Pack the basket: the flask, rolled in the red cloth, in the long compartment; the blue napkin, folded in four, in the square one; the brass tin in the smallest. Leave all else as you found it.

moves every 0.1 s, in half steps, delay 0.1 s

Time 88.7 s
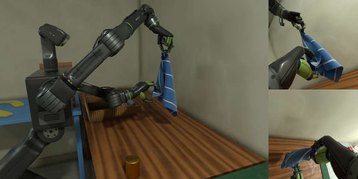C514 R539510493500600500597500475000t516541623i523554625m506553624r490543556l478542551e475497444 L524565489577547544459588477054t515488624i523419625m506419625r490460566l478461559e458578535

L498498500
hold
hold
L498498501t500497500i500502500m500502500
Lt500487500i500512500m500512500
hold
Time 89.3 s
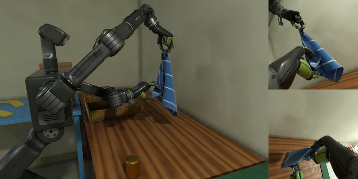C514 R539510493500600500597500475000t516541623i523554625m506553624r490543556l478542551e475497444 L525565490577547544459588477051t515486624i523420625m506420625r490460566l478461559e458578535

Lt500489500i500512500m500512500
Lt500492500i500504500m500505500
Lt500498500i500504500m500505500
Lt500497500i500503500
Lt500497499m500503499
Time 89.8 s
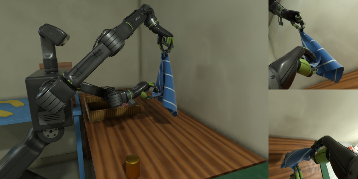C514 R539510493500600500597500475000t516541623i523554625m506553624r490543556l478542551e475497444 L525565490577547544459588477023t515472624i524434625m506435626r490460566l478461559e458578536

Lt501490498i500505499m500505498r500500497l501500498
Lt500500501i500501500m501500500r500500499l501500500
Lt500499500i500501500m500501500r500500501
Lt500495498i500503499m500503499r500500499l500500499
Lt500502500i500499500m500499500r500500501l500500501
Lt500499501i500503501m500503501
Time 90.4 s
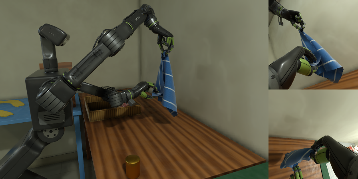C514 R539510493500600500597500475000t516541623i523554625m506553624r490543556l478542551e475497444 L525565490577547544459588477013t515466623i524438625m506439624r490460565l479461559e458578536

hold
Lt500497500i500504500m500504500
Lt500495500i500506500m500505500
Li500506500m500505500
Lt500496500i500506500m500505500
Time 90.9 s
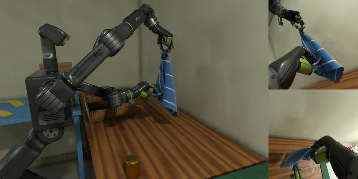C514 R539510493500600500597500475000t516541623i523554625m506553624r490543556l478542551e475497444 L525565490577547544459588477006t515464624i524442626m506443625r490460566l479461560e458578536

Lt500496500i500507499m500505500
Lt500496500i500506499m500505500
Lt500495500i500505499m500505500
Lt500493500
Lt500494499i499502499m500503498
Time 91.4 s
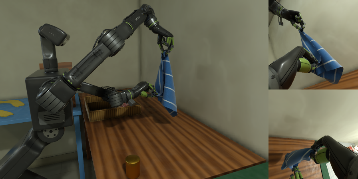C514 R539510493500600500597500475000t516541623i523554625m506553624r490543556l478542551e475497444 L525565490577547544459588477000t515461626i525450626m507449627r490460566l479461560e458578536

Lt500491497i498505498m499506497r500500499l500500499
Lt500485495i497507497m499508496r500500497l500500497
Li498506498l501500497
Lr500500497
Lr500500497l501499498
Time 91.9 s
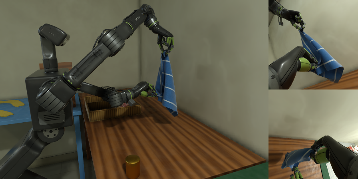C514 R539510493500600500597500475000t516541623i523554625m506553624r490543556l478542551e475497444 L525565490577547544459588477000t515460626i524452625m507451626r490460563l479461557e458578536

Ll500500498
Lr500500497l500500498
Lr500500497l500500498
Ll500499498
Lr500499498l500499498
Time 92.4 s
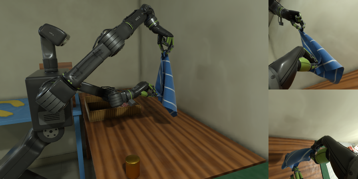C514 R539510493500600500597500475000t516541623i523554625m506553624r490543556l478542551e475497444 L525565490577547544459588477000t515460626i524452625m507451626r490460559l479460554e458578536

Ll500499498
Lr500499498
Lr499499499l500499499
hold
Lr500498499
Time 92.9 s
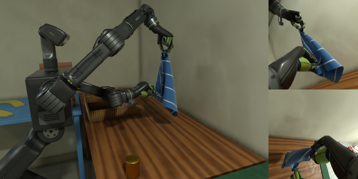C514 R539510493500600500597500475000t516541623i523554625m506553624r490543556l478542551e475497444 L525565490577547544459588477000t515460626i524452625m507451626r490459557l478459551e458578536

hold
Le507482506
L498498500e512462509
L498496500e515452508
Le515448508
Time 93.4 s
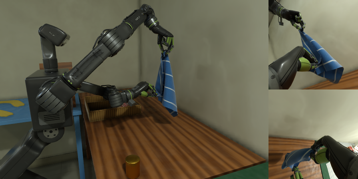C514 R539510493500600500597500475000t516541623i523554625m506553624r490543556l478542551e475497444 L525565490577547544459588477000t515460626i524452625m507451626r490457556l478458551e459574537

R489504495500496500500 L487492513496502507500e509456525
R473514485500490500500 L468480540491506521500e496474552
R462520477500486500500 L456470558487510530500e486488571
R459524474500484500500 L453468563485510531500e481490574
R459524474500482502500e507500424 L453468563485510531500e480484569
